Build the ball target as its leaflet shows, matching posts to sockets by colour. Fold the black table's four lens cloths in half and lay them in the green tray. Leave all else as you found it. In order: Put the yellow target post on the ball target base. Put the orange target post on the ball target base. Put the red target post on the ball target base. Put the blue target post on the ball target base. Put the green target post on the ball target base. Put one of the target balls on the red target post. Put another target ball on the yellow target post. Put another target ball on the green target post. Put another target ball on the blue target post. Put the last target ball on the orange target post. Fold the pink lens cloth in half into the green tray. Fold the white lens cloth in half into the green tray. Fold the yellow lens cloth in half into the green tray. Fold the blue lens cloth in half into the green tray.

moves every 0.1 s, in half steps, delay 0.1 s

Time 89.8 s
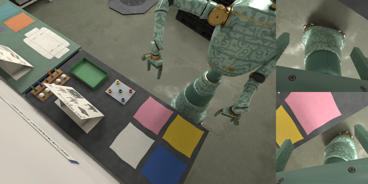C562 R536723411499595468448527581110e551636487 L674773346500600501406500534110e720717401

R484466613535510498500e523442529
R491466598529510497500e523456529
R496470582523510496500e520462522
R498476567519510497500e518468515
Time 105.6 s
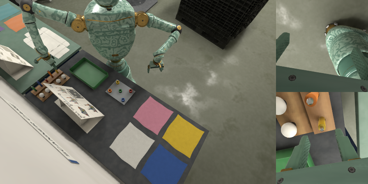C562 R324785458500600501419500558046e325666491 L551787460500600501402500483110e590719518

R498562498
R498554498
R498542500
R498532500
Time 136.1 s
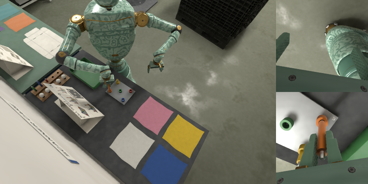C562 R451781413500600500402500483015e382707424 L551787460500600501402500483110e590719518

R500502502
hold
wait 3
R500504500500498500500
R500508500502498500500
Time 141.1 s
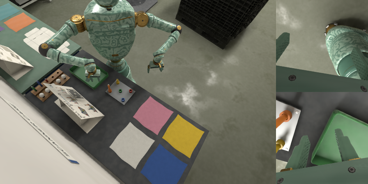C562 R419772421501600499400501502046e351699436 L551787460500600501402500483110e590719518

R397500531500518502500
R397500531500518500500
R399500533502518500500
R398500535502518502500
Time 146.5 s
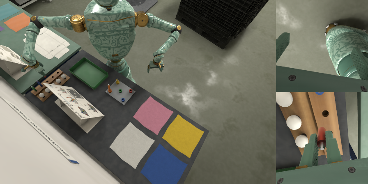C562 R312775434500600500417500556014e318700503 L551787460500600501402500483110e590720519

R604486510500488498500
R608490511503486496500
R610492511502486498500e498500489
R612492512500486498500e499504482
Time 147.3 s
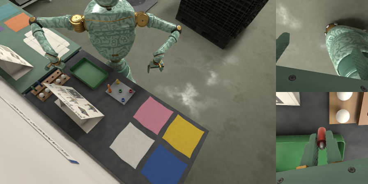C562 R356771438500600500408500539014e318699498 L551787460500600501402500483110e590720519

R606490484502482498500
R604488474500482498500
R605486470500480500500
R603486467500480500500
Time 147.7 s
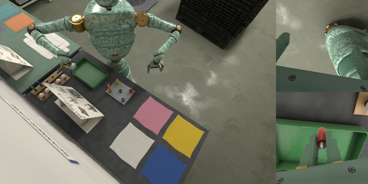C562 R378769434500600500404500527014e321699479 L551787460500600501402500483110e590720519

R601488467500482498500
R603488467500482498500e564494393
R603488469498482500500
R603488471498482500500
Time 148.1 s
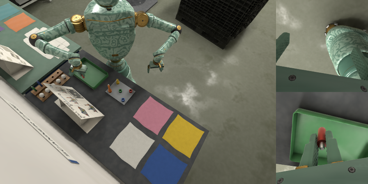C562 R400766427499600501401499514014e332700455 L551787460500600501402500483110e590720518

R604492476500484498500
R605496480500488498500
R606498484498492498500
R608498487498492498500
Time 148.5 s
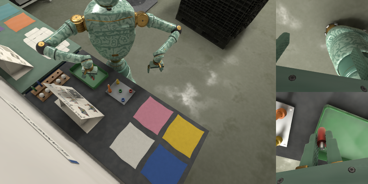C562 R425765422499600501400499503014e355699433 L551787460500600501402500483110e590720518

R608500489498492500500
R608500489498490500500
R608500487498490498500
R608500487500492498500
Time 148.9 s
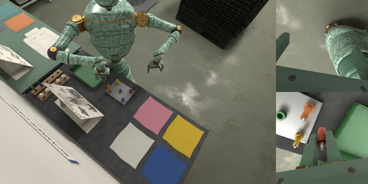C562 R448765419499600500400499496014e377698424 L551787460500600501402500483110e590720518

R608500487500492498500
R608498487498490498500
R608498487498490498500
R608500487498492498500
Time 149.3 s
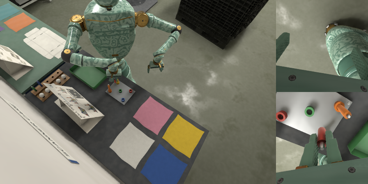C562 R471765417499600501401499490014e400699422 L551787460500600501402500483110e590720518

R608502487498492498500
R604504488498492498500
R587520489498492498500
R565540491498494498500
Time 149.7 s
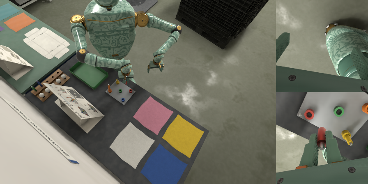C562 R492766415499600501401499484014e422702426 L551787460500600501402500483110e590720518

R536560492
R513572496
R500566498
R498550498
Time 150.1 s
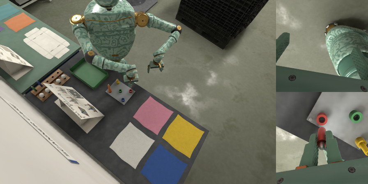C562 R497778414499600501402500483014e428709430 L551787460500600501402500483110e590720518

R498528498
hold
hold
hold
R498512500
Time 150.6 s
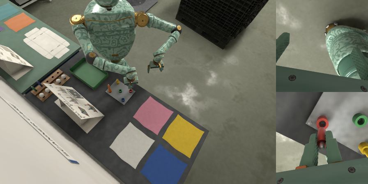C562 R497783414500600501402500483014e429714431 L551787460500600501402500483110e590720519

R498526502
R498534502
R498532502498498498500
R498526502
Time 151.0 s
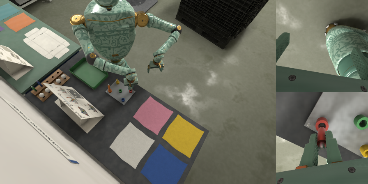C562 R497788414500600501401500483014e429716432 L551787460500600501402500483110e590720519

R498520502
R498510500
hold
hold
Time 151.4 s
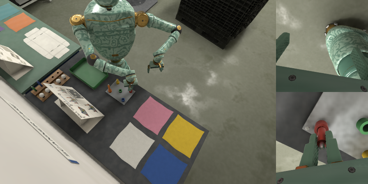C562 R497792414501600500402501482014e429719432 L551787460500600501402500483110e590720519

R500500500
R500502502500502502500
R502506502
R502510502
R502514502
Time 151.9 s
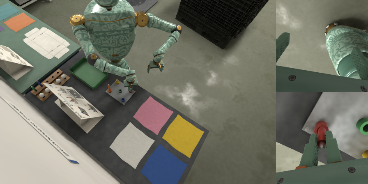C562 R497793414499600500401499483014e430719433 L551787460500600501402500483110e590720518

R500500500
hold
hold
hold
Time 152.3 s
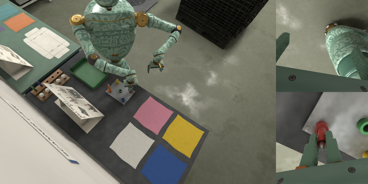C562 R497793414500600500401500483014e430719433 L551788460500600501402500483110e590720519

hold
R500500502
hold
R501500504
hold
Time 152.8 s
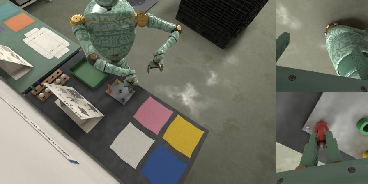C562 R497793414500600500401500483014e430719433 L551787460500600501402500483110e590720519

hold
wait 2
R500502500
R500504500
R500506500
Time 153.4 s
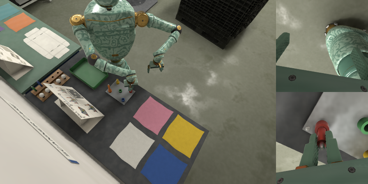C562 R497793414500600500402500483014e430720433 L551787460500600501402500483110e590720519

R500506500
R500506500
R500504500
R500504500
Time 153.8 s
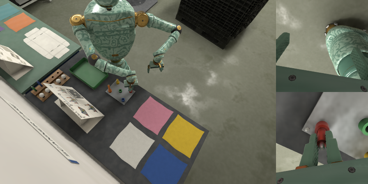C562 R497795414500600500402500483014e430720433 L551787460500600501402500483110e590720519

R500506500
R500506500
R500506500
R500506500
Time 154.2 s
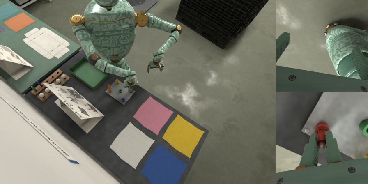C562 R497796414499600500402500483014e431721434 L551787460500600501402500483110e590720519

R500506500
R500506500
R500506500
R500504500
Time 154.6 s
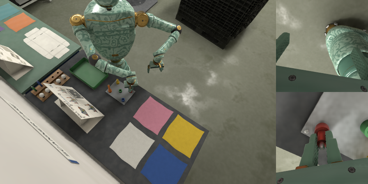C562 R497797414500600500401500483014e431722434 L551787460500600501402500483110e590720519

R500504500
R500506500
R500506500
R500506500
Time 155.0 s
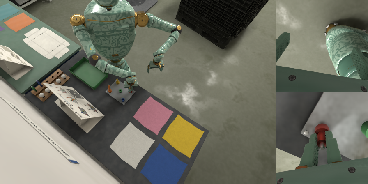C562 R497798414500600500402500483014e431723435 L551787460500600501402500483110e590720519

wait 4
R500504498
R498504500
hold
R498506502
R500506502
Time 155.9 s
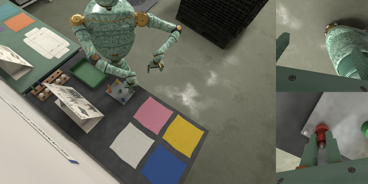C562 R497798414500600500402500483014e431723435 L551787460500600501402500483110e590720519

R500504502
R502504502
hold
R502506500
R504506501
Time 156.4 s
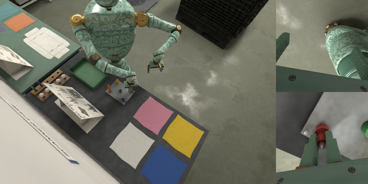C562 R497798414499600500401499483014e431723435 L551787460500600501402500483110e590720518

R502504498
hold
R503504496
R501506496
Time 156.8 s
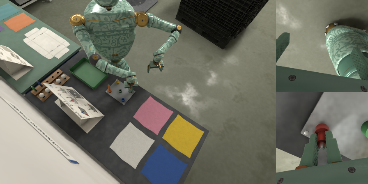C562 R497798414499600500402499483014e432723435 L551787460500600501402500483110e590720519

R499504496
hold
R499504496
R497504495
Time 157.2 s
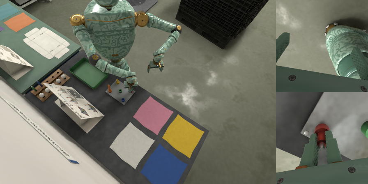C562 R497798414500600501402500482014e431723435 L551787460500600501402500483110e590720519

R494506497
R494504499
R496506499
R496506501
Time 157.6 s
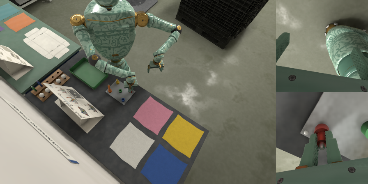C562 R497798414500600500402500483014e430723434 L551787460500600501402500483110e590720519

R495504503
R497506504
R499506504
R501506506
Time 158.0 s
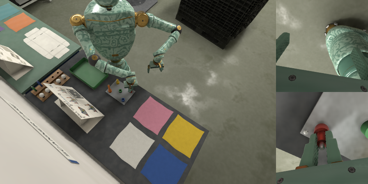C562 R497798414500600500402500483014e430723434 L551787460500600501402500483110e590720518

R503506505
R503504505
R505506505
R506504503
